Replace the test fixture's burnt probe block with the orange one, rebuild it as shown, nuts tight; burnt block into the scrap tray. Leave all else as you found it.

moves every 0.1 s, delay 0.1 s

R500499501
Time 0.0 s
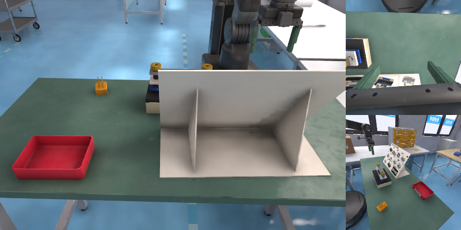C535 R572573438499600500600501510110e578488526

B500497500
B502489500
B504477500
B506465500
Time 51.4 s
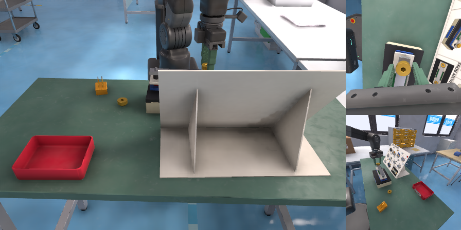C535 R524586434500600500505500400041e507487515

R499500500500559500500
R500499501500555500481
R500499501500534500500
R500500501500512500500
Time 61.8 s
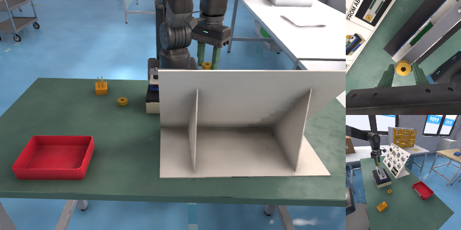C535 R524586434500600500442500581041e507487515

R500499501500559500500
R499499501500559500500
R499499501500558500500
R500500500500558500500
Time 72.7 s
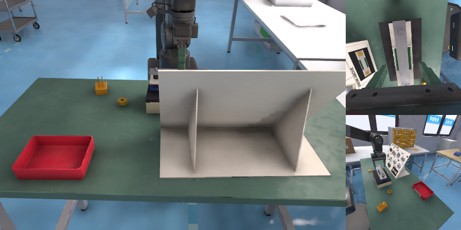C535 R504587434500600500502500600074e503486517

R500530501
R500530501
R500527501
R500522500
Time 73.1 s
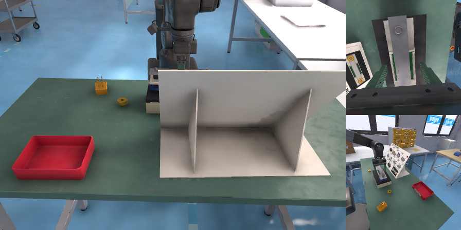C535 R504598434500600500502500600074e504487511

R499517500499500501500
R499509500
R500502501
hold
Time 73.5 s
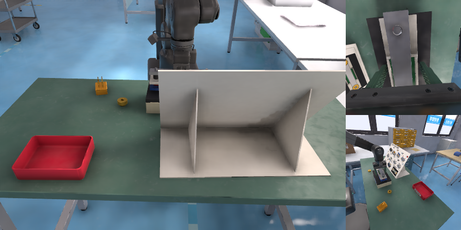C535 R503603434499600500502500600074e505488508

R500499501500500499466
hold
R500500501500500500500
hold
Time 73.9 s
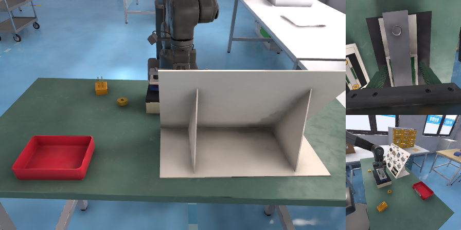C535 R504603434500600500502500600056e505488508

hold
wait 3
R500496500
R500492500
R500485501
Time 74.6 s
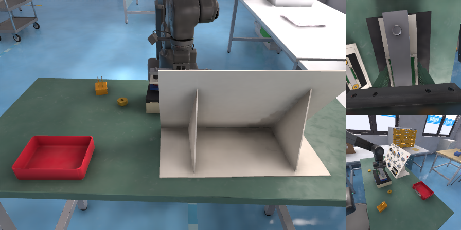C535 R504602434500600500502500600056e505488509

R500481501
R500477500
R500478500
R500479501
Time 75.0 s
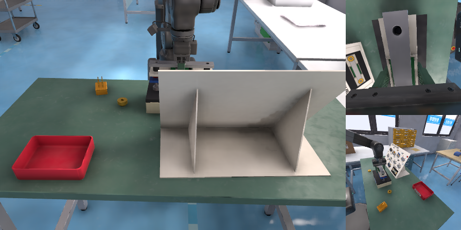C535 R504594434500600500502500600056e504487513

R500480501
R500480501
R500481500
R500484500
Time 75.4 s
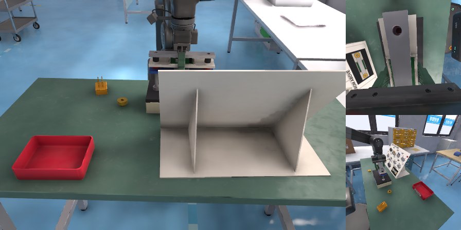C535 R504585434500600500502500600056e503486517

R500488501
R500493501
hold
hold
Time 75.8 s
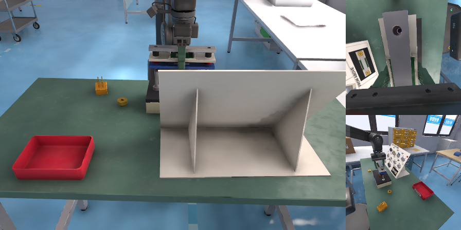C535 R504583434500600500502500600056e503486518

R503495501
R508492501
R518489501
R527487500
R535488500
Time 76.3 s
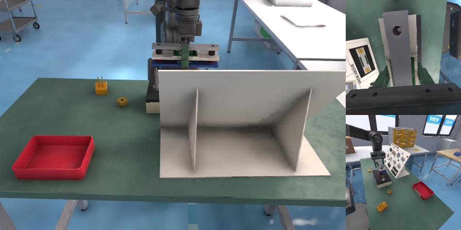C535 R509581434500600500502500600056e504486519

R540491500
R544495500
R545497500
R544499501
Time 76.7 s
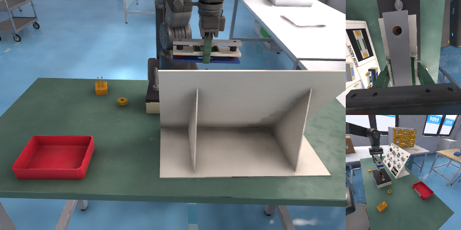C535 R527578433499600500502500600056e507486517

R544499501
R543503500
R542508500
R536517500
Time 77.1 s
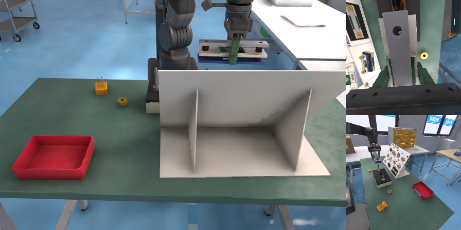C535 R546580433499600500502500600056e514488513

R529525500
R521534500
R516538501
R513540501
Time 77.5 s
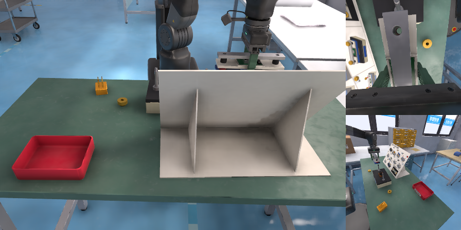C535 R558594433500600500502500600056e522491506

R511540500
R509539500
R507536501
R504528501
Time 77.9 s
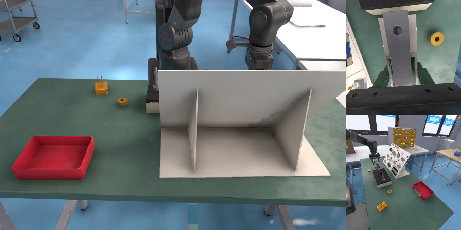C535 R563610433500600500502500600056e530496498

R501520501
R500512501
R499509501500500500516
R499504501
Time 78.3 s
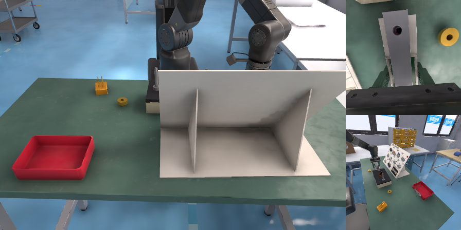C535 R564620433500600500502500600056e533498494

hold
hold
hold
hold
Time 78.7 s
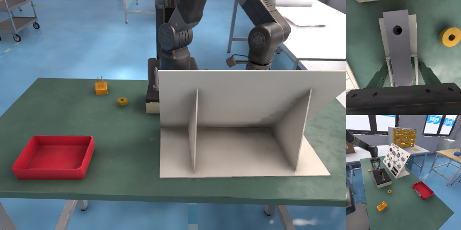C535 R564620433500600500502500600072e533498494

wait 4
R498499501
hold
hold
hold
R499493501
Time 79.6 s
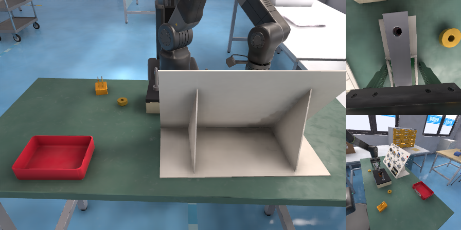C535 R563620433500600500502500600072e533498494

R499485501
R498475500
R495467500500500500488
R483462501
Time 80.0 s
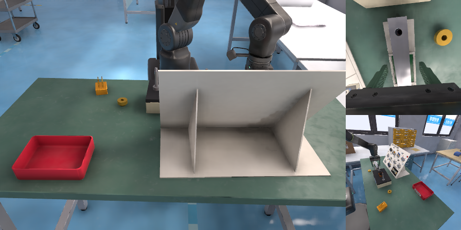C535 R563610433500600500502500600072e529495498

R470462502
R460463502
R456463501
R455463501
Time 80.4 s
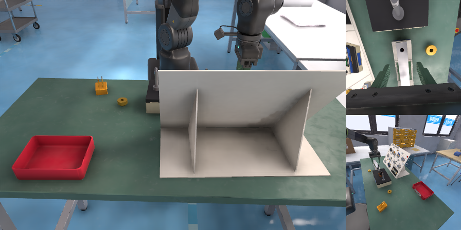C535 R545592433500600500502500600060e517489508

R455464501
R452467501
R449474501
R447489501
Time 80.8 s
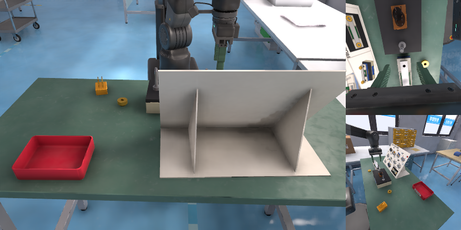C535 R527580434500600500502500600060e507486517

R447505500
R454518500
R463525500
R475521500
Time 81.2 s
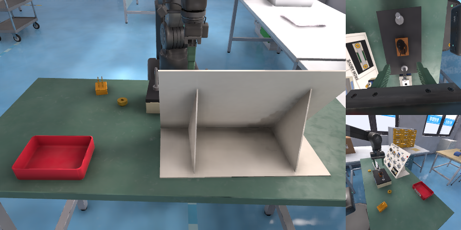C535 R506587434500600500502500600060e504486517

R485513500
R493506501
hold
hold
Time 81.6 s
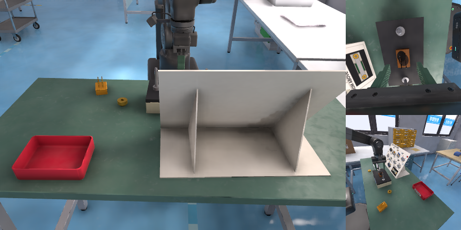C535 R503590434500600500502500600060e503487515

hold
hold
hold
R501500500
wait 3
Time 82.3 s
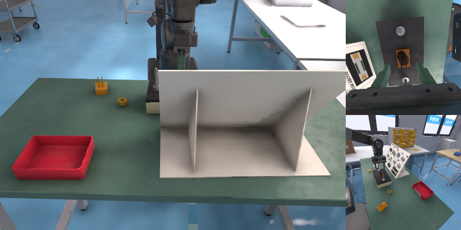C535 R504590434500600500502500600060e503487515

R500504501
R500510501
R500518501
R500523500
R500524500
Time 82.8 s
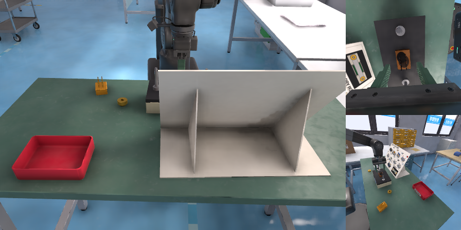C535 R504597434500600500502500600060e504487511

R500521501
R500517501
R500512501
R500506501
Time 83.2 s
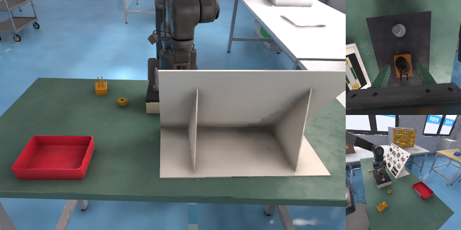C535 R504604434500600500502500600060e505488507

hold
hold
R500500500500500500465
hold
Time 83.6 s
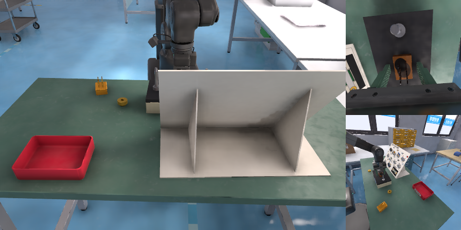C535 R504605434500600500502500600060e505489506

hold
hold
hold
hold
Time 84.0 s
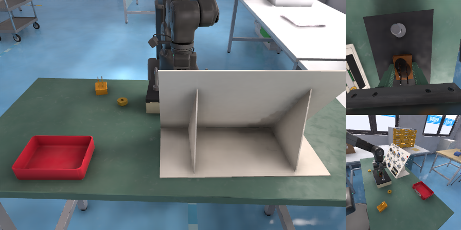C535 R504605434500600500502500600039e505489506

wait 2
R499493501
R499486500
R498479498499501500500
R496474494499503500500
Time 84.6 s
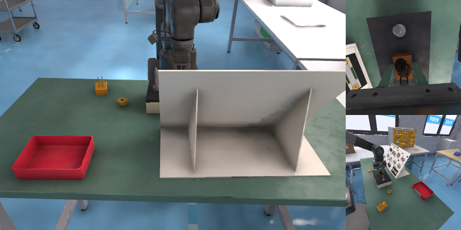C535 R503600433500600500502500600039e505488509

R489467484500506500500
R480463473501508500500
R471465465500509500500
R465468463500509500500
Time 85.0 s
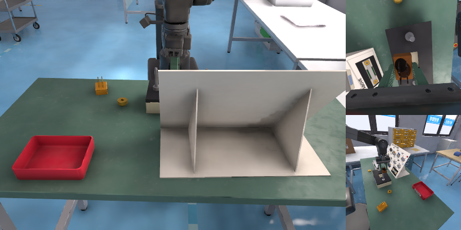C535 R495586423500600500513500599039e502488507

R459475463500508500500
R456481463500508500500
R454489462500508500500
R453495461499508501500
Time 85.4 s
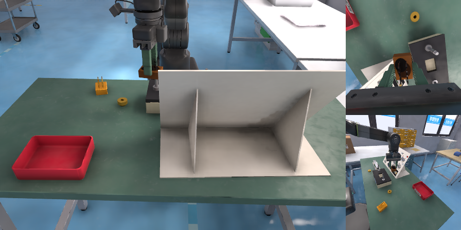C535 R477577407501600500525499597039e497493493

R453499461499507501500
R454501461499507500500
R454503461500507500500
R454505462500508501500
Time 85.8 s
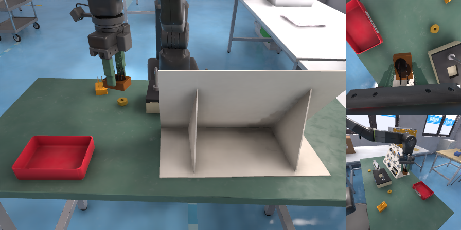C535 R454578388501600501537499593039e488503475

R455512463499508501500
R457521465499507500500
R461530467499507500500
R465536470499506501500
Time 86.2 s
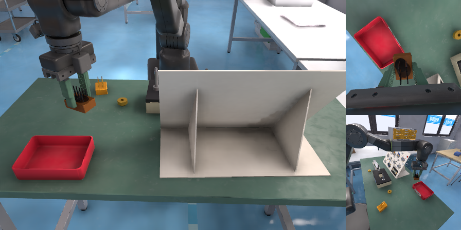C535 R437587374501600500546500589039e478520457

R469537474500506501500
R474534478500505500500
R482524484499504500500
R489514491
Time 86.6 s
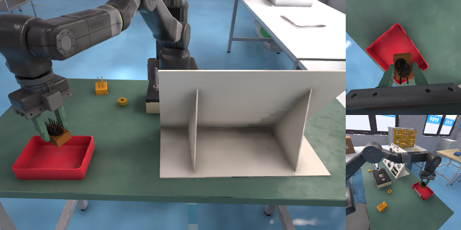C535 R426601364501600500553499585039e470537446

R496504496
R499501500
hold
hold
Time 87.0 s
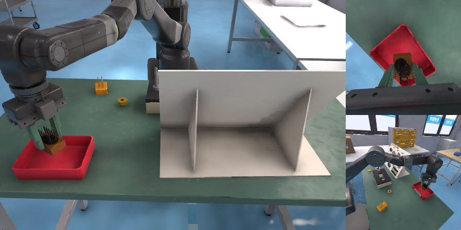C535 R424603363500600500553500585039e469539445

hold
hold
R502498501
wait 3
R501504501
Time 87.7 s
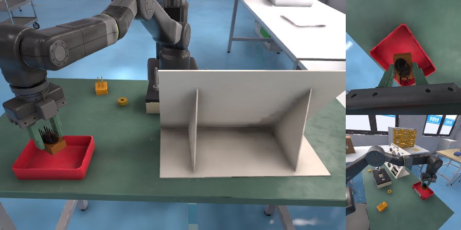C535 R424603363500600500553500585039e469539445

R502511501500499500500
R503521500500498500500
R503526500500497500500
R502523500
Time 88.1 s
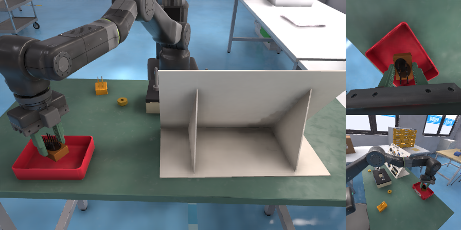C535 R425612363500600500550500587039e469541444

R502515501500499500513
R502507501
R501501501
hold
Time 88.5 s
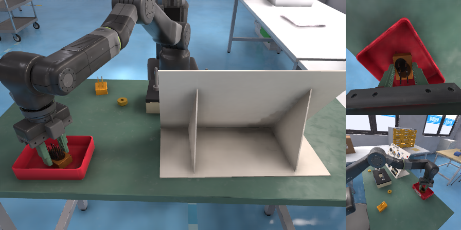C535 R425616363500600500550500587039e469542443

hold
hold
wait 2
R501492501
R501484503
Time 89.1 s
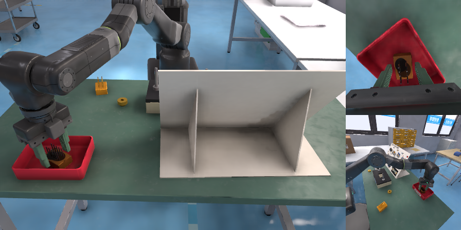C535 R425614363500600500550500587052e469542443

R501472511500504501500
R502464521500508500512
R503460533499510500500
R503461542500511500500
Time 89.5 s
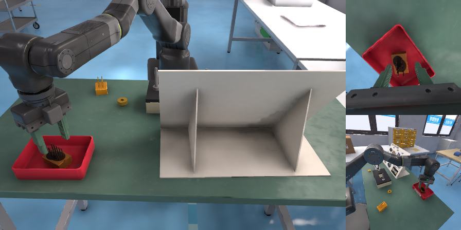C535 R426601371500600499558500582052e471529452

R503461548500511500500
R503463548500511500500
R504465550501511500500
R504469552501511500500
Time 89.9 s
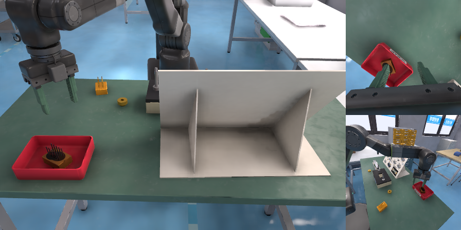C535 R427585391500600499570501571064e475509470

R504476555501511500500
R504483557501511500500
R504493559501511500500
R504502560500512500500
